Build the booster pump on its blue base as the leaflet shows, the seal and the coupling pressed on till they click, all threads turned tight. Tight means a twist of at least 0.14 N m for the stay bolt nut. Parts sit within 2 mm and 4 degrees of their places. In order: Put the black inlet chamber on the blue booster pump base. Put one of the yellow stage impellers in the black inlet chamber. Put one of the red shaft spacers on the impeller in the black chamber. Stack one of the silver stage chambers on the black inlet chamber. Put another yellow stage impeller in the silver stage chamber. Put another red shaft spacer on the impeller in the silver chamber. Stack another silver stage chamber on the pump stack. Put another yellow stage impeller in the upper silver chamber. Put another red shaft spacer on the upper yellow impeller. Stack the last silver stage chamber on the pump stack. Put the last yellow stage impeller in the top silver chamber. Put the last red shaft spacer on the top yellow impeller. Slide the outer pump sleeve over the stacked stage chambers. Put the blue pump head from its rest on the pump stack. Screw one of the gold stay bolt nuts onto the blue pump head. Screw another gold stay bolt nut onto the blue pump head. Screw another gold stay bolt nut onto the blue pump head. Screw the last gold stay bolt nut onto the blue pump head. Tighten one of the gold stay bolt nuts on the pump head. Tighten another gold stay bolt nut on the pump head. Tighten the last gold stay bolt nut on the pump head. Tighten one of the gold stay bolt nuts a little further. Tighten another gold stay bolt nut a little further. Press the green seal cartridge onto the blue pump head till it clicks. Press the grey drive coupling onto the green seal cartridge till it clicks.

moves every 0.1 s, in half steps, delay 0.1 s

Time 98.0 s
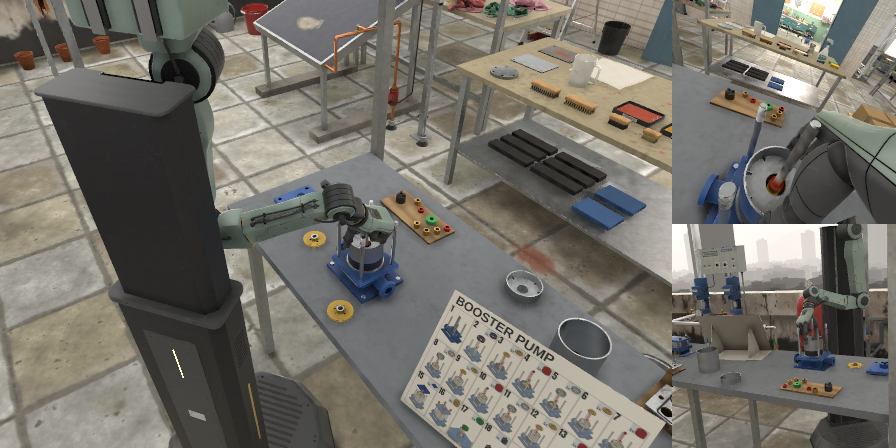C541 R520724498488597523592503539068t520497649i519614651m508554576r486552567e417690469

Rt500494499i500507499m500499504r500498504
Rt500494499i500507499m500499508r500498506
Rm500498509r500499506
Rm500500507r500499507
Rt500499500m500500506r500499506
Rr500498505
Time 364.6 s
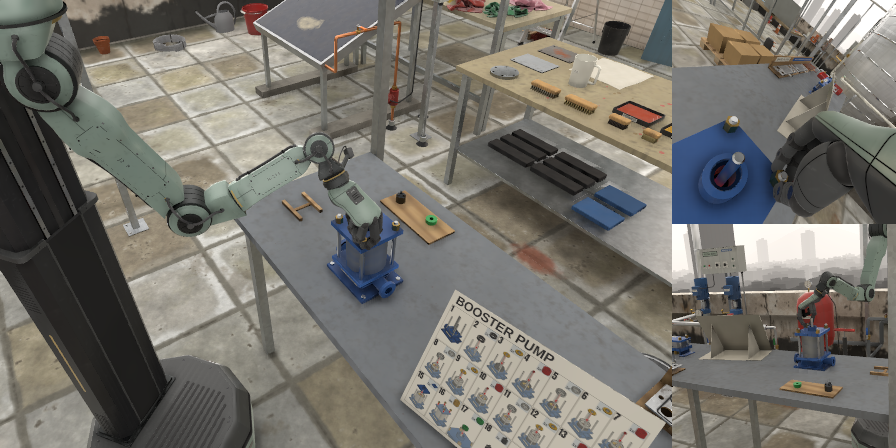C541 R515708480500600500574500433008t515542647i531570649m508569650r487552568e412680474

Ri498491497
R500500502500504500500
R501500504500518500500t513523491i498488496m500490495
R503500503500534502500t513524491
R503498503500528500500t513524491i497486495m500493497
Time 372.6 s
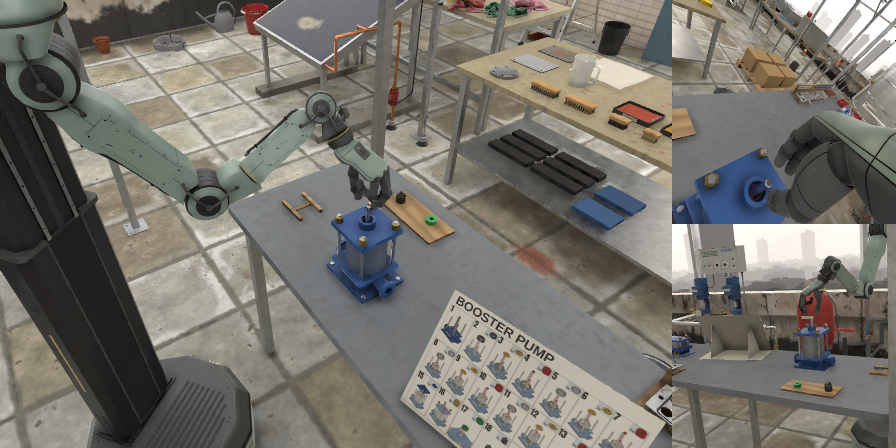C541 R520689504499600499589500455031t519531649i531580650m508581650r487548579e422672485

R513552573502480500500
R507562543502484500500
R502560518502490498500
R500554502
R500544498
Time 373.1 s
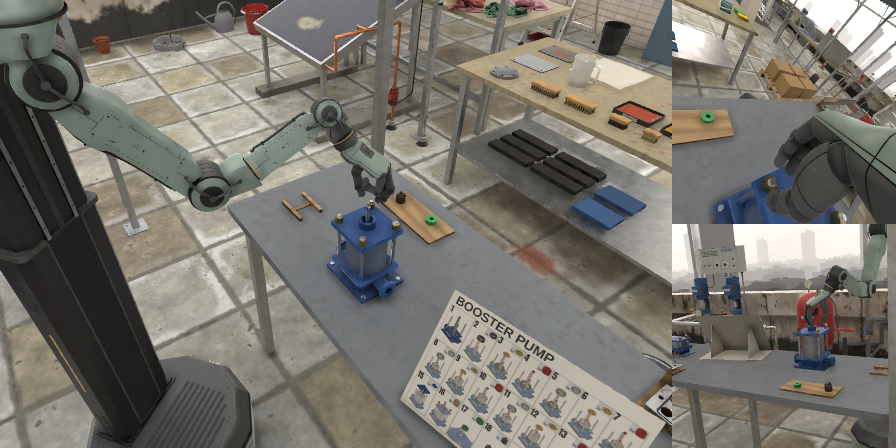C541 R522703518499600499595500468031t519531649i530580650m508581650r487548579e419673487

R500526498502500500500
hold
hold
hold
R500500498500498500500
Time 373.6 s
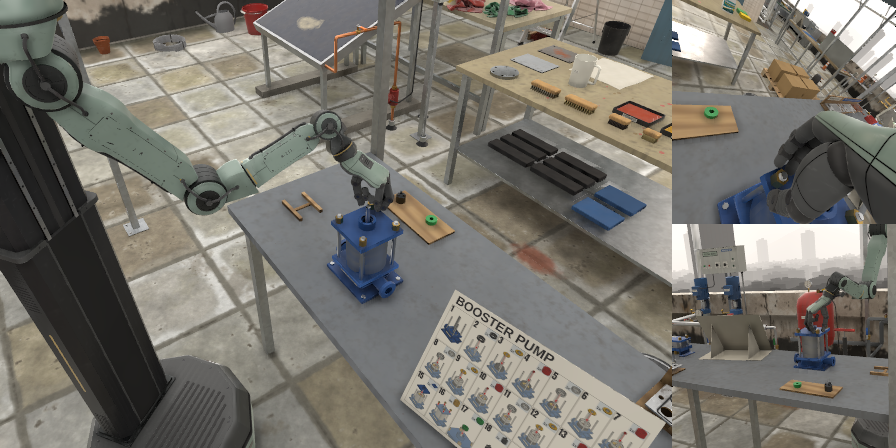C541 R523708517500600500595500468031t519531649i530580650m508581650r487548579e418674486

R500500498500496500500t501502500i500498500m500498500
Rt501506500i500494500m500495500
Rt500509500i500491500m500492500
Rt500510500i500494500m500495500
Rt500504500i500499500m500495500
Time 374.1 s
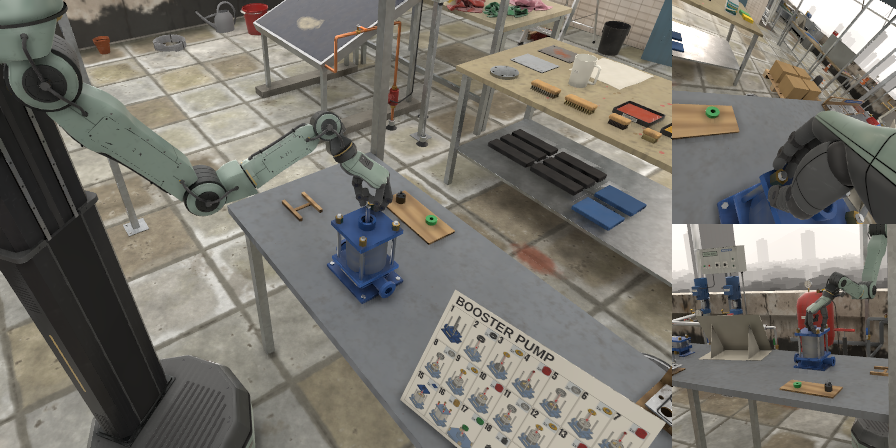C541 R523708517500600500595500470016t519539649i531574651m508574650r487548579e418674486

Rt500504500m500496500
Rt501513495i499490497m499493497r500500499
Rt503525490i498483494m499489494r500500496
Rt503527489i497482494m499489494
Rr500500496
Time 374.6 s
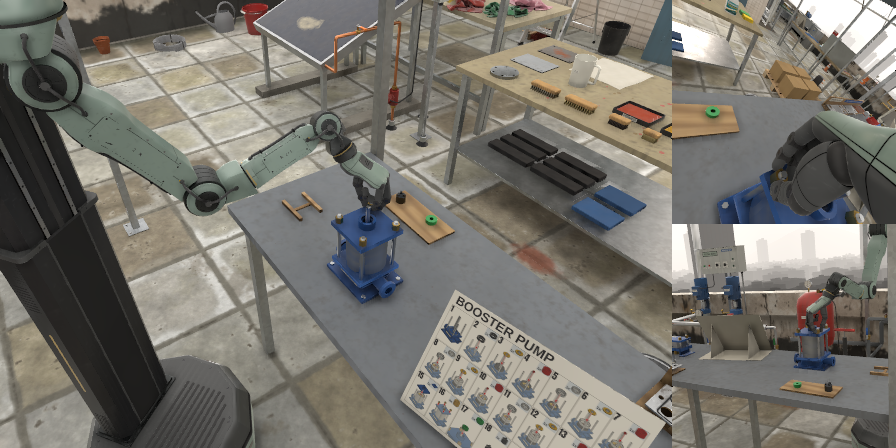C541 R522708517500600500595500470009t519543648i532572650m508569648r487548576e418674486

R502498500500504498500r500500497
R502498500500530500500t503525490m500491496r500500497
R502498500500556500500r500500497
R502498502500568500500t504524491m500492497r500501497
R500498500500566500500t505523491i497485495r500501497
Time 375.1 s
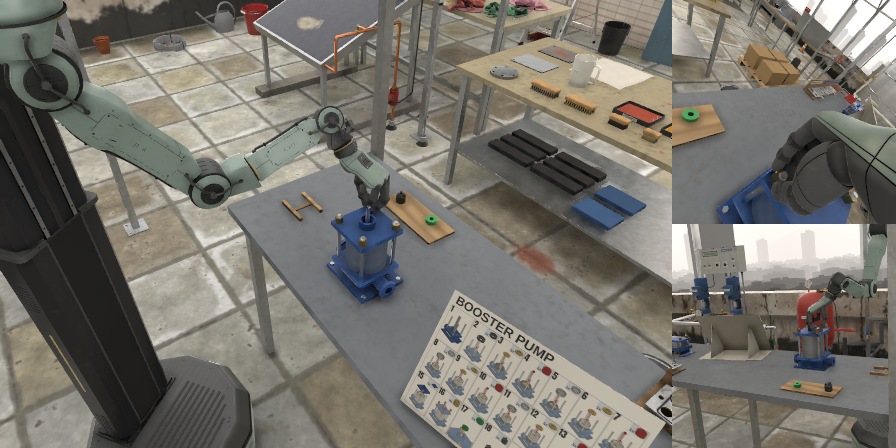C541 R523708518500600500575500434009t517543648i531572650m508569649r487549571e422669492

R500498500500540500500t506525490r500501497
Rt507522491i497486495r500501497
R500498498500502500500t507518494i498489496m500494497
Rt508520493i498488496m500493497r499502499
Rt508522492i497487495m500492496
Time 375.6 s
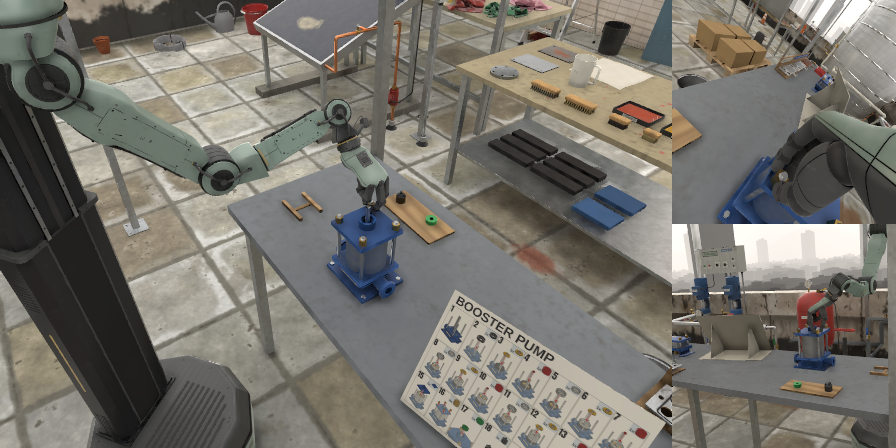C541 R523708518501600500567500425009t516542648i532571650m508570649r486551568e425666495

Rt506517494i498490496m500494497
Rt502506498i499497499m500498499r501499500
Rt500499500i500501500m499500500
Rm500501500
Ri500501500m500501500
Rt500500499i500501500m500502500
Rt500498500i500503500m500504500
Rt501493500i499507499m500507500r500499504
Rt503491501i499507500m500508501r500499506
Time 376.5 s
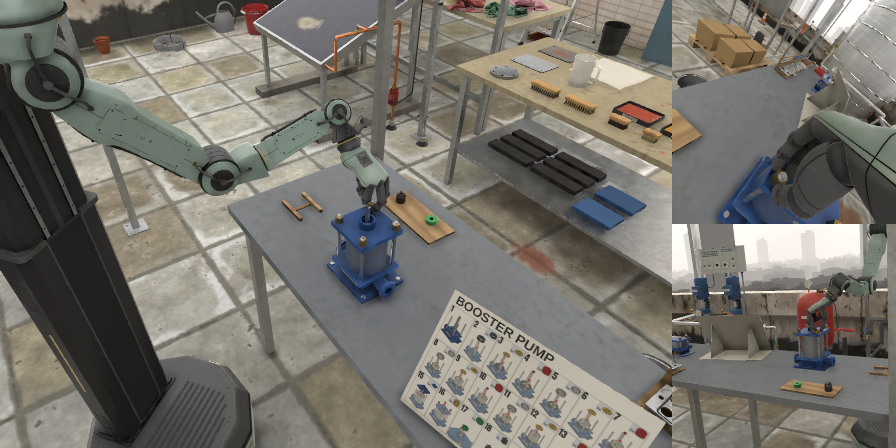C541 R523708518501600500567500425016t516539648i532575650m508573649r487550568e426666495

Rt503494501r500498509
hold
Rr500500505
Rr499500503
hold
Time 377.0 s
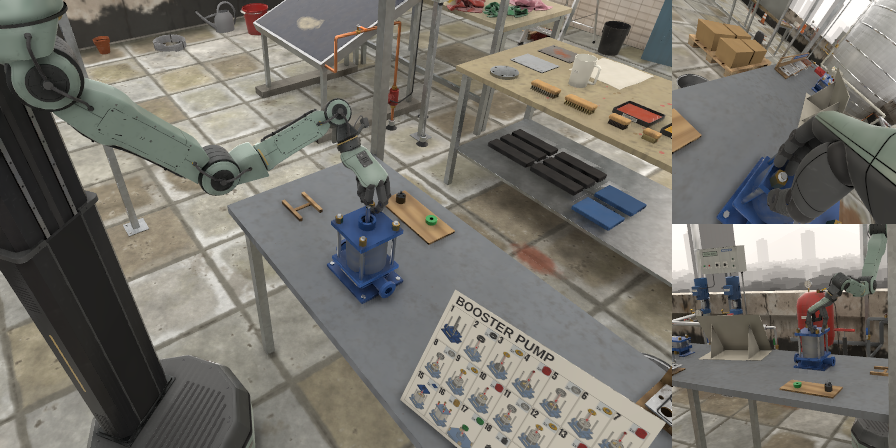C541 R523708518501600500567500425030t519532649i531581650m508580650r487548579e426666495

hold
R500500500500472502500
R500500500500448502500t501503500i500497500m500498500
R498500498500462500500t501506500i500494500m500495500
R498498498t500509500i500491500m500492500
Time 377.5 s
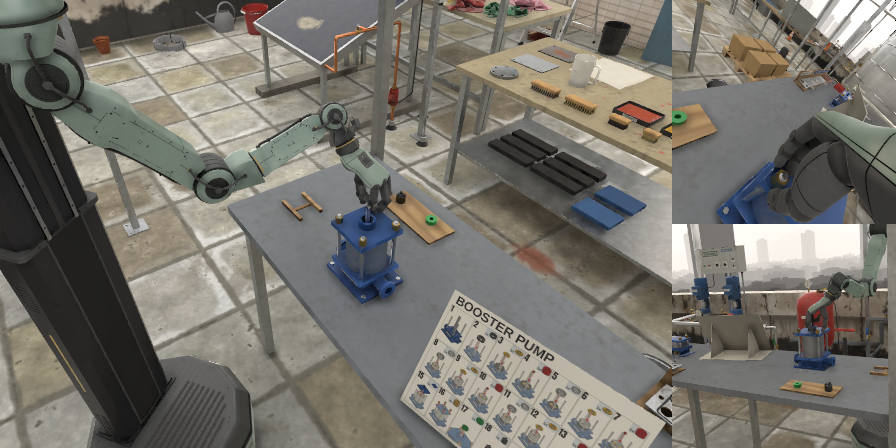C541 R523708518500600500583500444025t519534649i531578650m508578650r486548579e422670491

Rt500505500i500494500m500495500
Rt500505500i500498500m500495500
Rt500503499i499496499m500498499
Rt502517494i498490496m500492496r500501498
Rt503528489i497484494m499487494r501500496
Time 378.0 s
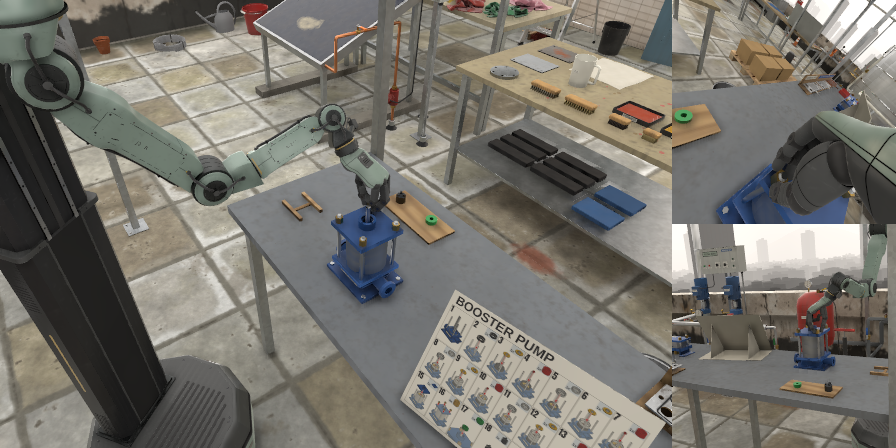C541 R523708518500600500583500444012t520541648i531573650m508572649r486548579e422670491

Rt503528488i497484494m499487494
Rt503529488i497483494r500500497
R500498498500504500500r500500497
R500498498500530500500t504531486i497481493m500487494r500500497
R502498500500558500500t504530487i497482493r500501497
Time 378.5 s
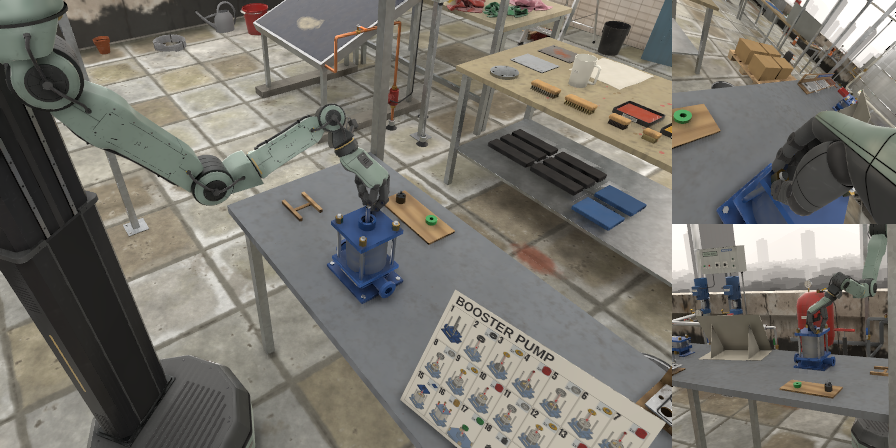C541 R523708518500600500573500432008t518543648i532571650m507570648r487548573e423669492

R502500500500568502500t504528488i497484494m500489495r500501497
R500498498500566502500t506529487i496484494m500488494r500501497
R500498498498540500500t507523491i497488495m500490495r500501497
R498498498498514500500t508518494i497490497m500492497r500501497
R497498497t509520493i497490496m500491496
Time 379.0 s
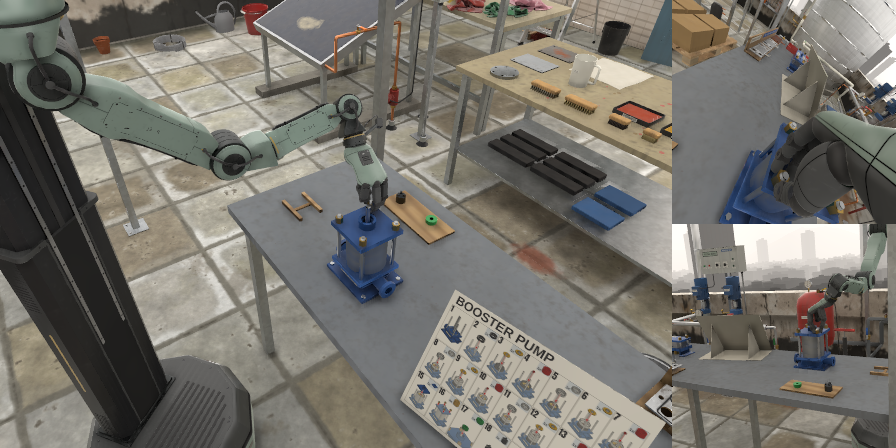C541 R523708518500600499542500409008t515543647i532570650m508571649r487550568e432658500

Rt510522492i496488496m500490496r500502499
Rt507518494i497491497m500492497r500501500
Rt502506498i499497499m500498499
Rt499500500i501500500m500501500r500499500
Rt499500500
Rt499500500i501500500m500502500r500499500
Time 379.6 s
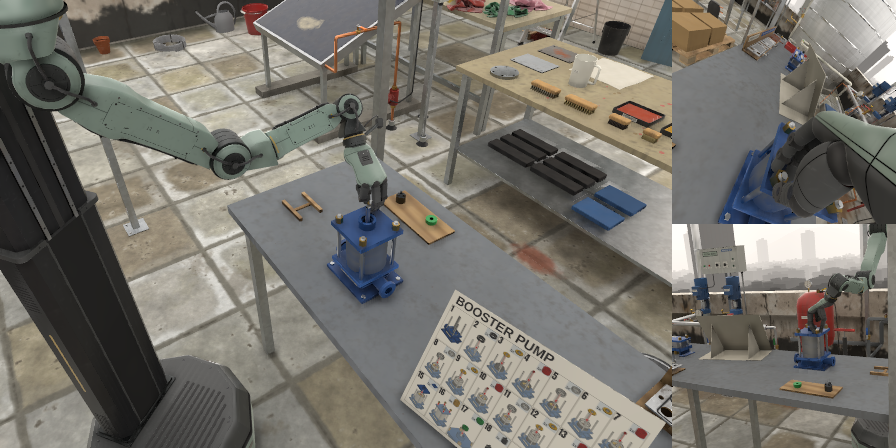C541 R523708518500600500542500409012t515540648i532572650m508571649r487551568e432658500

Rt500500499i500501499
Rt500498499i500503499m499504500
Rt502493500i500508500m500507501r500499504
Rt504491501i499508501m500508501r500499506
Rt504493501r500499507
Rt502497501r500499507
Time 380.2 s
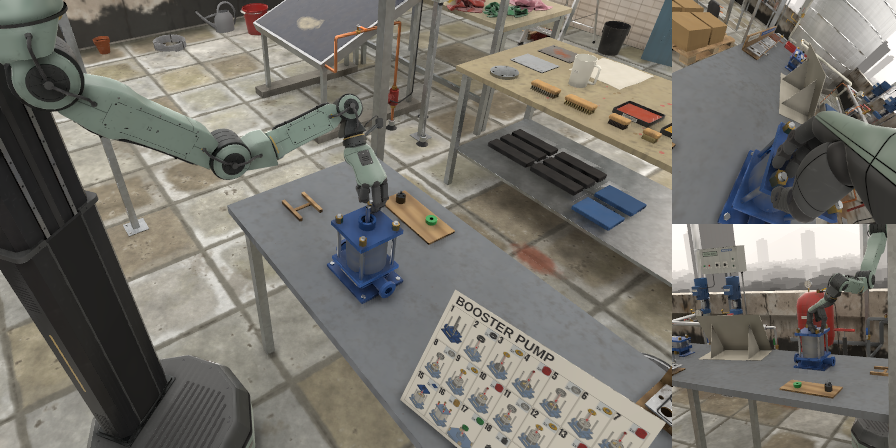C541 R523708518500600500542500409029t518532648i532580650m508580650r487549573e432658500

Ri499500500r500499506
Rt501500500
hold
hold
hold
R500468500500494500500
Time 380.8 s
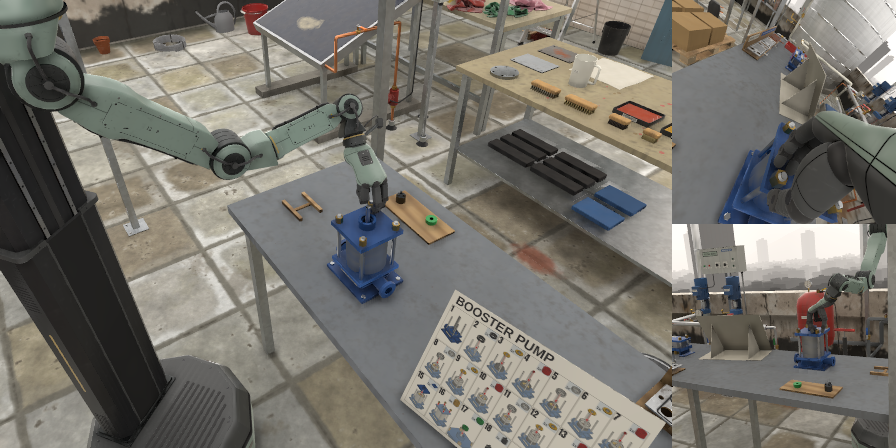C541 R523708518500600500542500409030t519531648i531580650m508581650r487548579e432658500

R502438498500486500500t500498500i500502500m500502500
R510428478500476500500t500495500i500505500m500505500
R518436451500468500500t500492500i500509500m500508500
R527458425500470500500t500492500i500508500m500508500
R536482409500474498500
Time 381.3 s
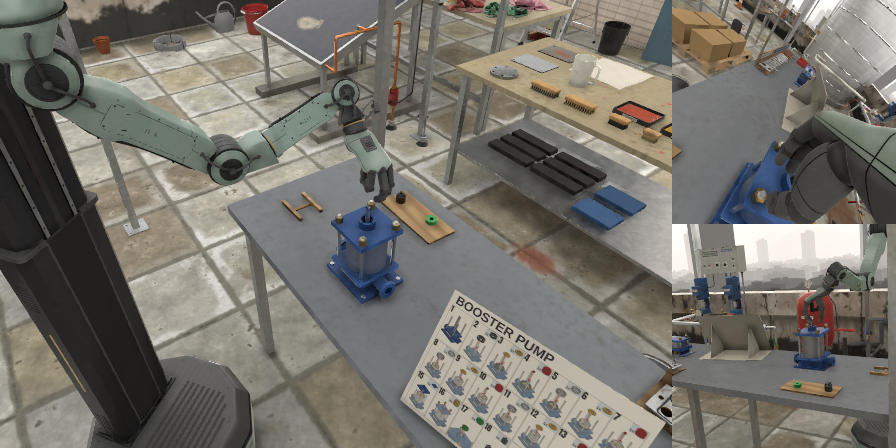C541 R526692511500600500560500420042t519526648i531587650m508587650r487548579e431662493

R538502402500478500500
R538510402500482500500
R539514404500484498500
R539518406500486498500
R537526406500484498500
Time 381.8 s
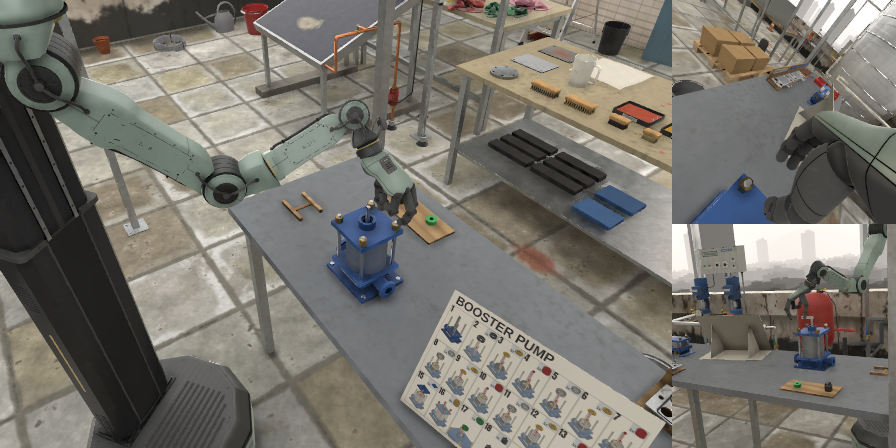C541 R537694484500600500574500433050t519522648i531590650m508590650r487548579e433665478

R535532407500482498500
R535544413500478498500
R531554424500474498500
R520558449499476496500
R509550474501480496500
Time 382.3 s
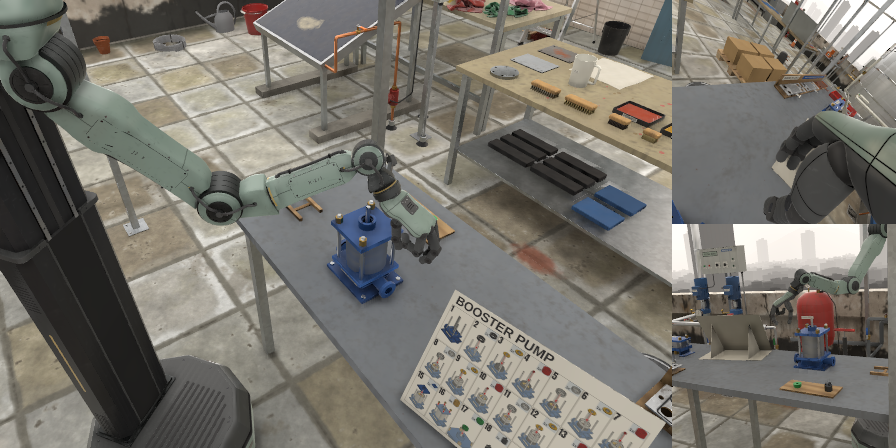C541 R546705460500600499587499450050t519522648i531590650m508591650r487548579e433667465

R502530491
hold
hold
hold
hold
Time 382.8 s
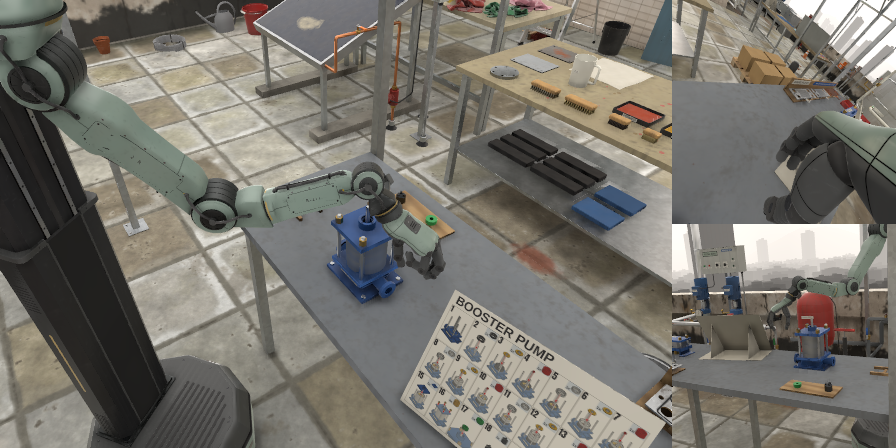C541 R547711458502600500590498456050t519522648i531590650m508590650r487548579e432668464

B504500506
B511500515
R502502502 B518500527
R505506503 B525501537
R505506503498498502500 B531501545
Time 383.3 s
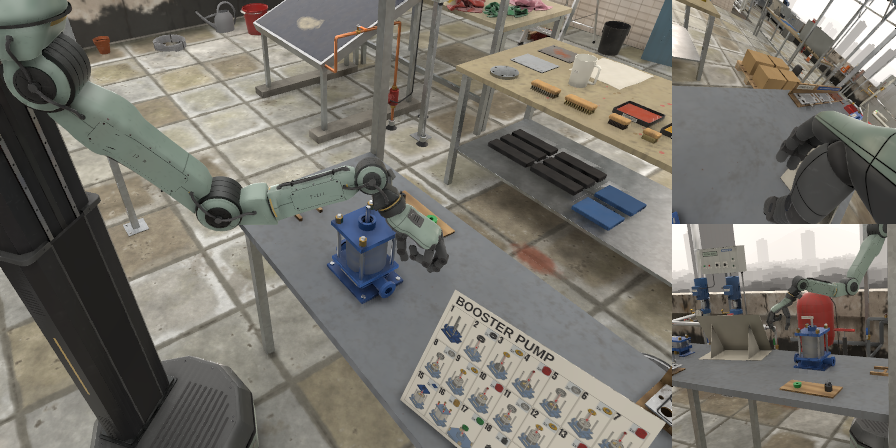C541 R553710471502600500593498463050t519522648i531590650m508590650r487548579e439669468

R503502503 B536502551
R502500502500500500500 B539502556
B541502559
R500500500 B542502560
B542503561
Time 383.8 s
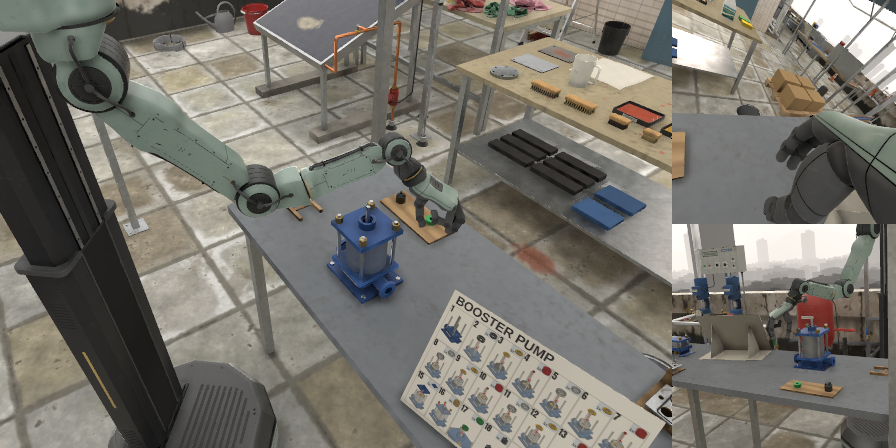C541 R568711507502600500598499482050t519522648i531590650m508591650r487548579e458668483

B540502558
B537502551
B532502546
B527501539
B520501528
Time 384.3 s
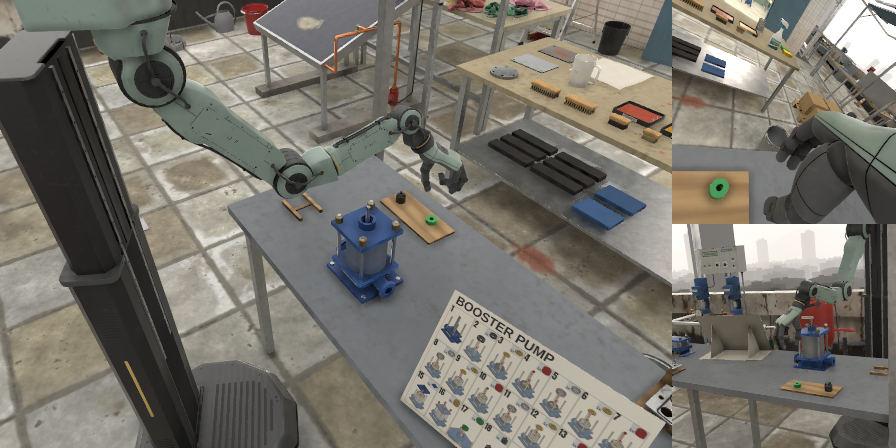C541 R576711549501600500600499504050t519522648i531590650m508590650r487548579e472668499

R497498497 B514501519
R499498496 B506501509
hold
R497496497
hold
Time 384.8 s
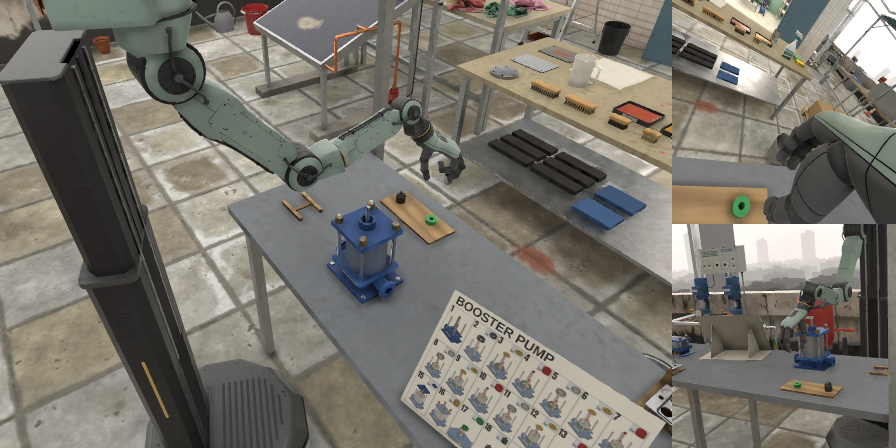C541 R576711555501600500600499507050t519522648i531590650m508590650r487548579e474668502

hold
hold
R502532502 B500500500
R500564500
R500588500
